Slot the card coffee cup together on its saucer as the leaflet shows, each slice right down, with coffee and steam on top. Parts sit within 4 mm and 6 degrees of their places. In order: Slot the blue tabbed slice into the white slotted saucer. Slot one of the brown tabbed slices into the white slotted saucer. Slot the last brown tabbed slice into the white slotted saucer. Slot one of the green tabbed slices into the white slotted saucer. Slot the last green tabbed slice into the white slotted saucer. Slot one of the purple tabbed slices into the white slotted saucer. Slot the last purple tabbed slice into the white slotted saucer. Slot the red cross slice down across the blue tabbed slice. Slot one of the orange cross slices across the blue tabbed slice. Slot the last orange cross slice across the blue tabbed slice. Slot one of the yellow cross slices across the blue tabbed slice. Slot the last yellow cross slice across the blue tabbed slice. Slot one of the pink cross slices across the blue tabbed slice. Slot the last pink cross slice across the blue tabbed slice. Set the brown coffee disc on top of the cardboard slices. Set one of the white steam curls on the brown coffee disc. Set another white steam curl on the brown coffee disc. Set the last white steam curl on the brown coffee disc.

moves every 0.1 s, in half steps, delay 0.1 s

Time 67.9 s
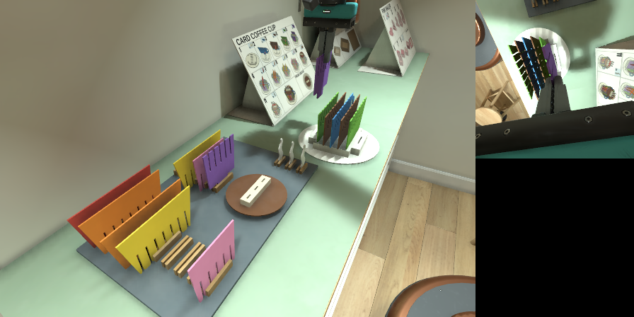C535 R553556437499600499416500555002

hold
R503500501502500499500
hold
hold
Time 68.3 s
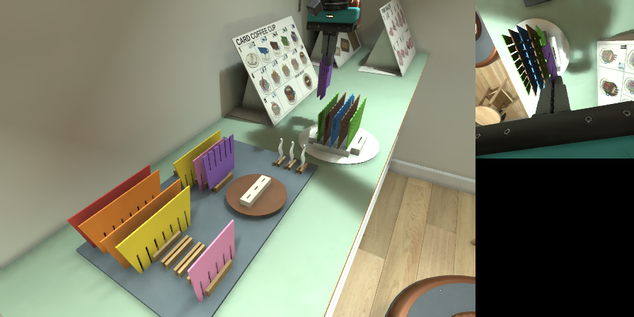C535 R554558440500600500416500555002

R502532499
R503568498
R503600498
R501610497
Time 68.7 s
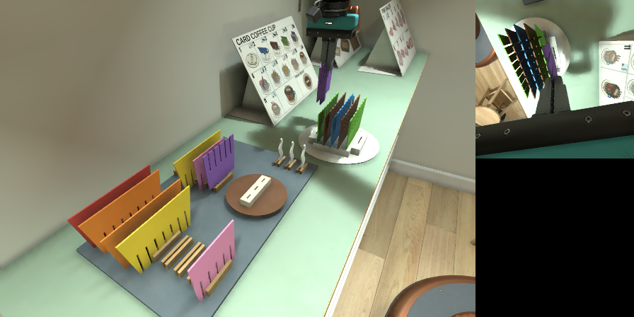C535 R554566440500600500416500555002

R501602497
R501586497
R501562497
R501542497
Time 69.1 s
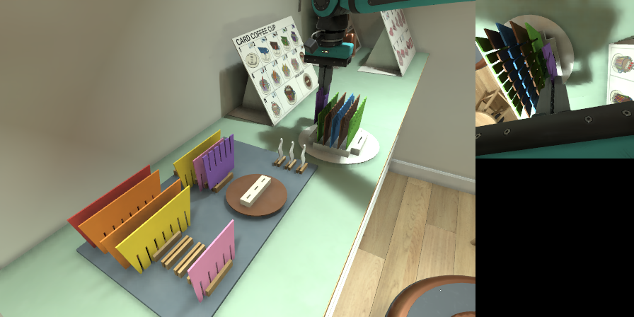C535 R554580440500600500416500555002

R502532496
R502528499
R502532499
R502532499
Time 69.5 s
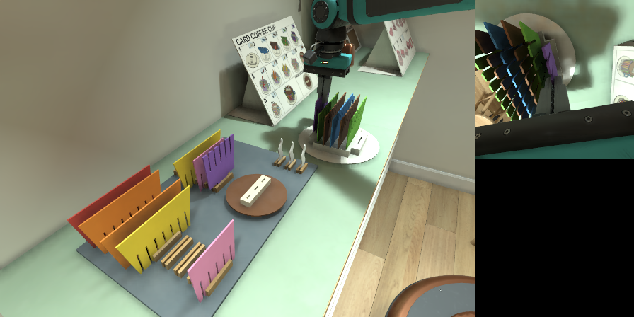C535 R554585440500600500416500555002

R502528499
hold
hold
hold
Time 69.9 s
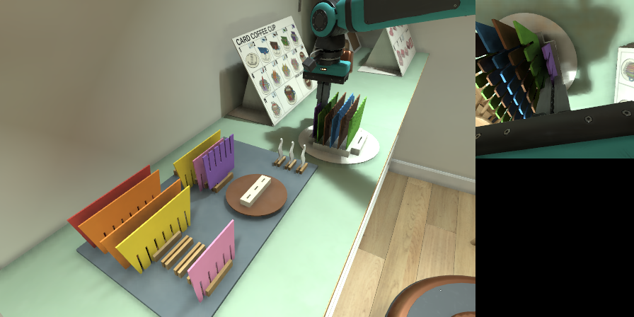C535 R554589440500600500416500555002

R502500499502500499515
R502500499502500499508
hold
R502496496
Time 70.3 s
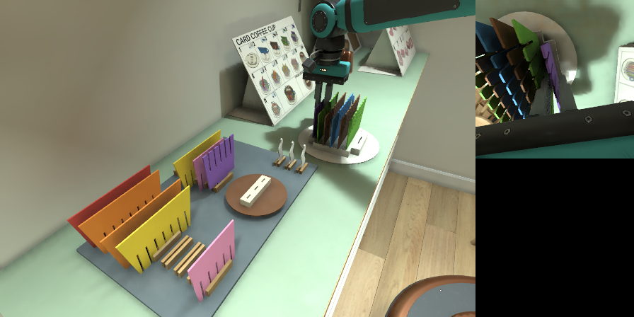C535 R554589440500600500416500555010

R502492496
R501474497
R499452496
R491428489
